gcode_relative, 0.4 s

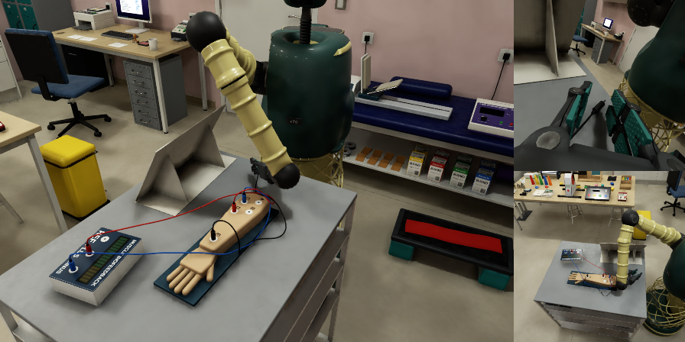R 413 -77 49, -74 -57 -35, -61 79 0, 36. Base. Camera 1581 256 800, -81 -24 -54, -28 96 -1

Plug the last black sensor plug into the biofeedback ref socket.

G91 G1 X-12.5 Y-7.5 Z-14.8
